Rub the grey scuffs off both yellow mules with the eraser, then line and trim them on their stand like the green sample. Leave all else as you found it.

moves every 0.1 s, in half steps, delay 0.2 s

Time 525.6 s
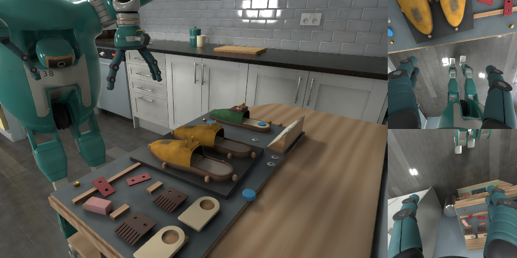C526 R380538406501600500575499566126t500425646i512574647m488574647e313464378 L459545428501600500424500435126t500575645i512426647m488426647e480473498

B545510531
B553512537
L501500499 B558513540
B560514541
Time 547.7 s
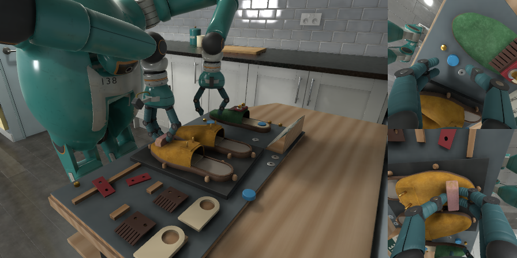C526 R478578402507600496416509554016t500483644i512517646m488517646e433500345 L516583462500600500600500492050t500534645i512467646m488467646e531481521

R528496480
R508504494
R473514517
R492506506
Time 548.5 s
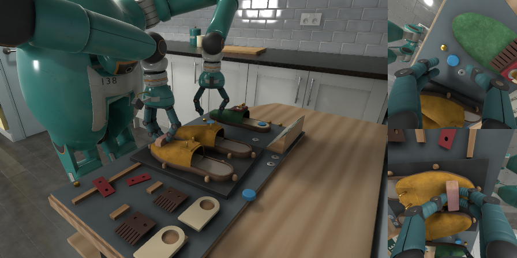C526 R478578402507600496416509554016t500483644i512517646m488517646e433501345 L516582462500600500600500492050t500534645i512467646m488467646e531481521

R483510510
hold
hold
R488496487502504503500
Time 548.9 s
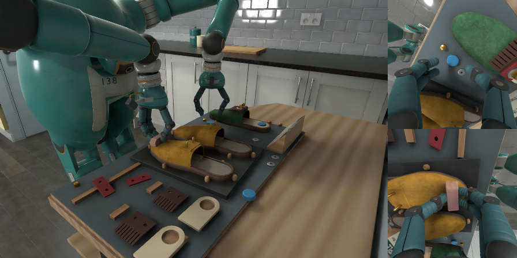C526 R474580404508600495416509554016t500483644i512517646m488517646e433502345 L516583462500600500600500492050t500534645i512467646m488467646e531481521

R480486468502512503500
R474484443503530500500
R465488424504548502500
R460494413507560503500e412484459
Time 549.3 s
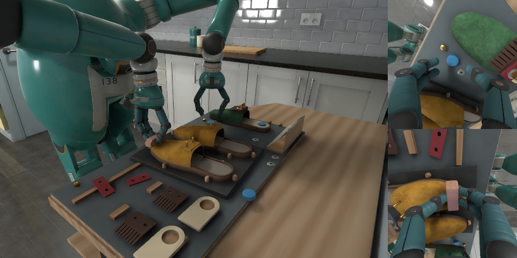C526 R470577397506600496423507563016t500483644i512517646m488517646e426500340 L516583462500600500600500492050t500534645i512467646m488467646e531481521

R458500410506564501500
R459504409504566502500
R459506409505568504500
R459512409504568502500
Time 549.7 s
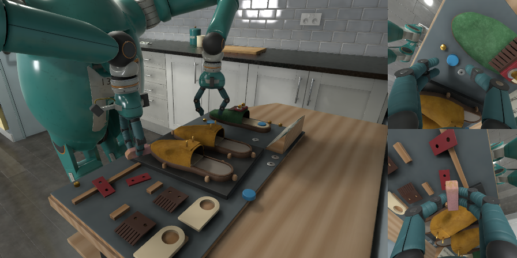C526 R461577378504600498461504592016t500483644i512517646m488517646e405498332 L516583462500600500600500492050t500534645i512467646m488467646e531481521

R461516410502566503500
R461520417502560503500e438492495
R467524426501552502500e450494499
R474528443501538502500e466502500
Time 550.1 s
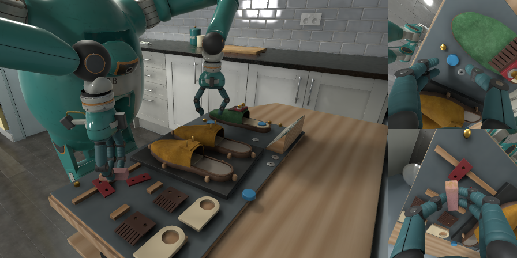C526 R452580359501600500510500599016t500483644i512517646m488517646e388497329 L516583462500600500600500492050t500534645i512467646m488467646e531481521

R481528460501524502500
R489534478498512501500
R496536491498504501500
R500526500
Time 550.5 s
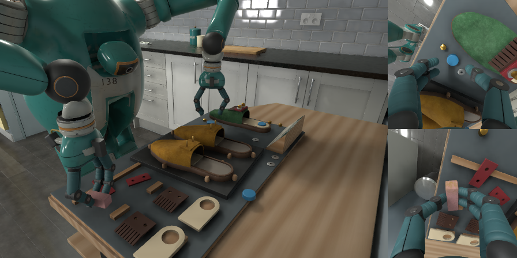C526 R448587349500600500531500595016t500483644i512517646m488517646e383498329 L516583462500600500600500492050t500534645i512467646m488467646e531481521

R500514500
R500506500
hold
hold
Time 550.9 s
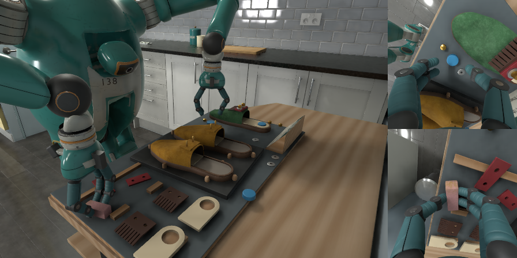C526 R448591349500600500531500595016t500483644i512517646m488517646e384500329 L516583462500600500600500492050t500534645i512467646m488467646e531481521

hold
Rt500510496i500490496m500490496
Rt500499500i500499500m500499500
Rt500499500i500501500m500501500
Rt500498500i500503500m500503500
Rt500498500i500504500m500504500
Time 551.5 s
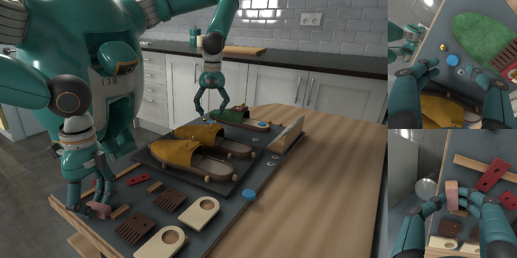C526 R448591349500600500531500595019t500481645i512517646m488517646e384500329 L516583462500600500600500492050t500534645i512467646m488467646e531481521

Rt500496500i500505500m500505500
Rt500495500i500505500m500505500
hold
hold
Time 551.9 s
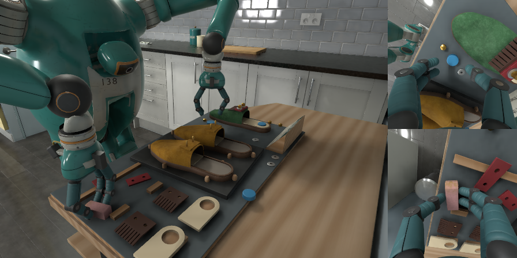C526 R448591349500600500531500595027t500478645i512522646m488522646e384500329 L516583462500600500600500492050t500534645i512467646m488467646e531481521

Ri500501501m500501501
hold
hold
R508488494500490500500t500491501i500509500m500509500
R516478491500478500500t500488501i500512500m500512500
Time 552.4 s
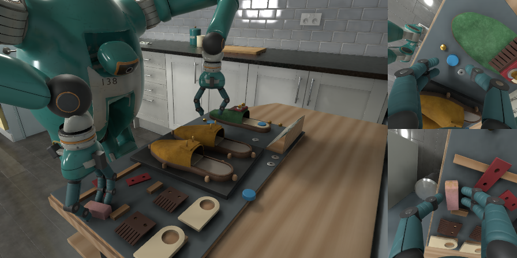C526 R448591349500600500531500595033t500474645i512525647m488525647e384500329 L516583462500600500600500492050t500534645i512467646m488467646e531481521

R521480488500460500500
R521486488500444500500
R522488487499434498500
R523490488499428498500e518494502
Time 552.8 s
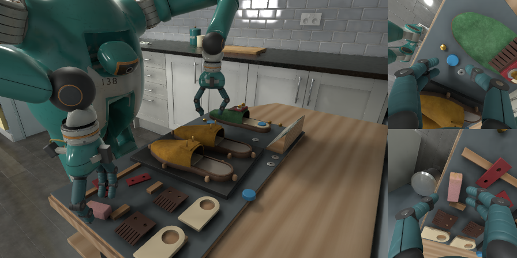C526 R452587347500600500503500600055t500463646i512536647m488536647e386499329 L516583462500600500600500492050t500534645i512467646m488467646e531481521

R522492487498426501500
R522492487498426501500
R521494488500426500500
R522494487499426498500
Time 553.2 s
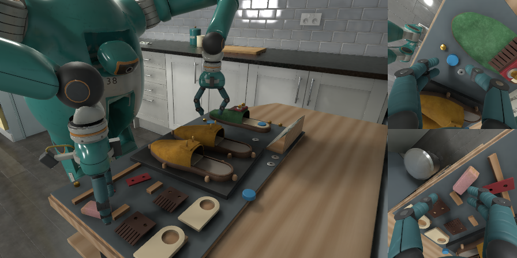C526 R457585344499600500450500586057t500463646i512536647m488536647e390498329 L516583462500600500600500492050t500534645i512467646m488467646e531481521

R521494488499426498500
R521494488498426501500
R521496488498426501500e518496502
R521496488499426498500
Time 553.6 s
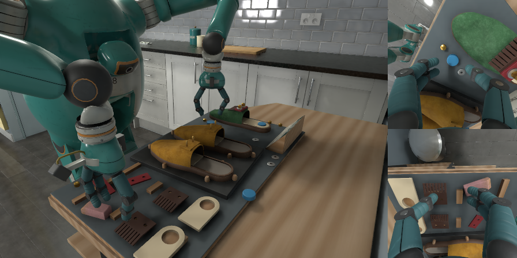C526 R461583341500600500411500546057t500463646i512536647m488536647e393499330 L516583462500600500600500492050t500534645i512467646m488467646e531481521

R521496488499426498500
R518496487497426500500
R518498487498428501500
R521498488500426500500
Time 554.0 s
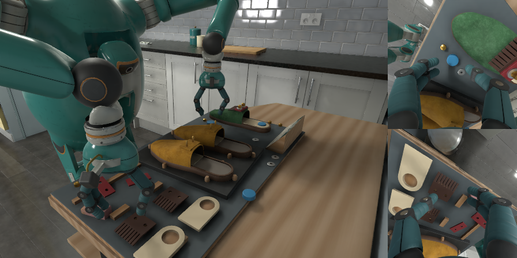C526 R466583338500600500400500491057t500463646i512536647m488536647e396499330 L516583462500600500600500492050t500534645i512467646m488467646e531481521

R521498488499426498500
R518498487497426500500
R519498489498426501500e520498503
R522498489500426500500
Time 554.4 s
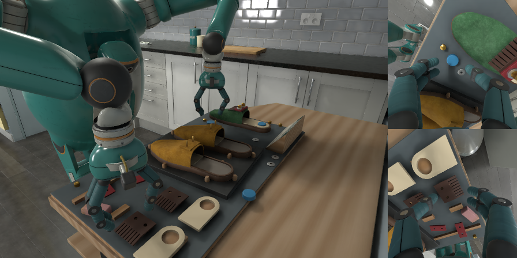C526 R470582335500600500421500439057t500463646i512536647m488536647e400501330 L516583462500600500600500492050t500534645i512467646m488467646e531481521

R521498488499426498500
R520498486497428500500
R520498486497426500500
R521500488500426500500
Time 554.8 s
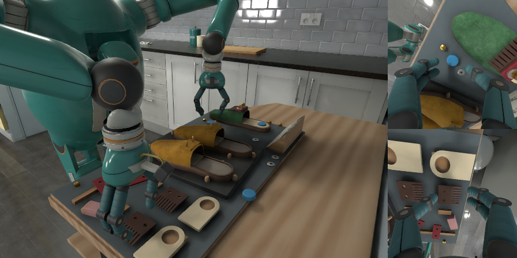C526 R475582333500600500465500406057t500463646i512536647m488536647e404501331 L516583462500600500600500492050t500534645i512467646m488467646e531481521

R519502489498426501500
R519502489498426501500
R521500488499426498500
R521502488499428498500
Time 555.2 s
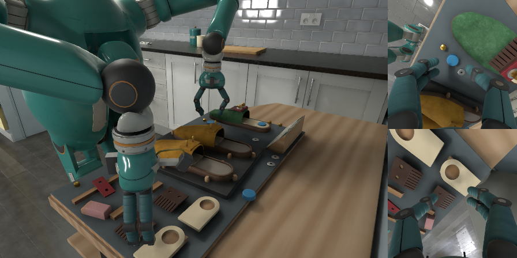C526 R479582330500600500521500402057t500463646i512536647m488536647e408503332 L516583462500600500600500492050t500534645i512467646m488467646e531481521

R521504488498432501500
R519506489498440501500
R516506491500452500500
R511508492500464500500
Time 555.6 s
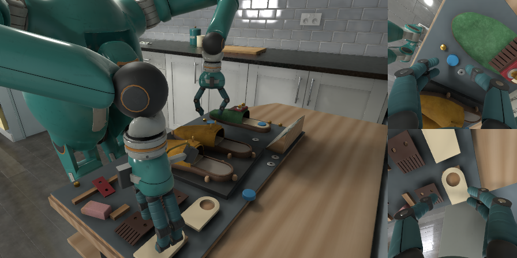C526 R484583328500600500566500425057t500463646i512536647m488536647e412505334 L516583462500600500600500492050t500534645i512467646m488467646e531481521

R508510494499478498500
R507510495499490498500
hold
hold
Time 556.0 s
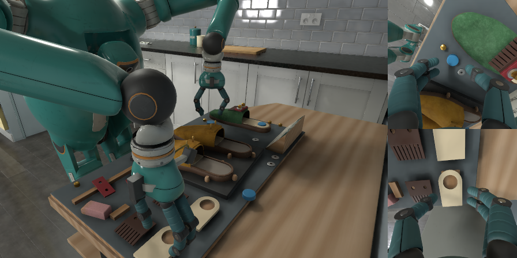C526 R486585326500600500579500439057t500463646i512536647m488536647e414507334 L516583462500600500600500492050t500534645i512467646m488467646e531481521

R500500500
hold
R500502500
R496508501
R492514503
R494520502498500501500e501502502
R497524500e505504504
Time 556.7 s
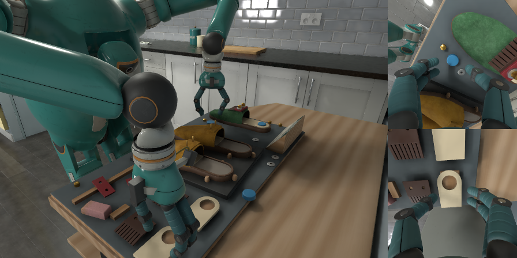C526 R486586326500600500579500439057t500463646i512536647m488536647e414508334 L516583462500600500600500492050t500534645i512467646m488467646e531481521

R500522500
R500518500
R500508500
hold
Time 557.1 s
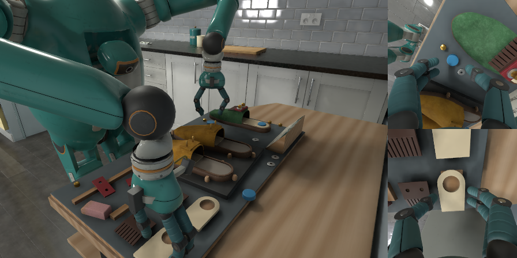C526 R485591326500600500579500439057t500463646i512536647m488536647e415509335 L516583462500600500600500492050t500534645i512467646m488467646e531481521

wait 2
Rt500502500i500499500m500499500
hold
Rt500504500i500496500m500497500
Rt500502500i500499500m500499500
Ri500498500m500498500
